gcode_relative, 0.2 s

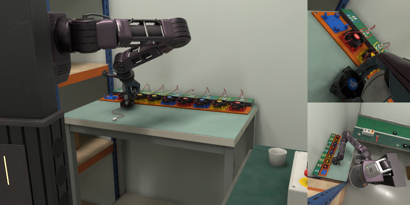R 435 -174 30, -1 0 -100, 100 -4 -1, 45, tips 13 9 104, 20 67 105, 5 67 105, -8 34 51, -17 33 47. Base. Camera -884 -584 379, 94 22 -25, 22 -98 -3

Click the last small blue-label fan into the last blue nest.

G91 G1 X5.4 Y-2.3 Z28.0 A0.0 B0.0 C-0.9 S29.9
M100 (little) -0.7 0.0 -1.2
